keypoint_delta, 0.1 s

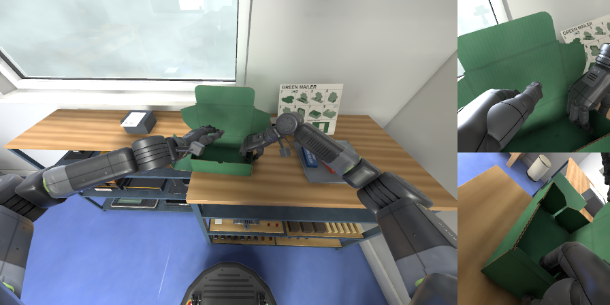R 93 489 417, 1 99 11, -99 0 11, 8, tips 15 38 123, 21 61 125, 4 61 125, -13 61 121, -28 59 109. L -52 383 364, 45 87 21, -16 31 -94, 16, tips 59 -93 83, 20 -122 116, 3 -127 120, -17 -129 110, -39 -118 90. Base. Head 0 42. Camera 520, 0 73 68, 100 0 0

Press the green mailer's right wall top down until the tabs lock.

R500502500491500500508500498t504525489i499482493m500492497r501499499l500498500 L500500500503495516497505485t468543501i497572509m503584457r507589464l516579484 B500500500
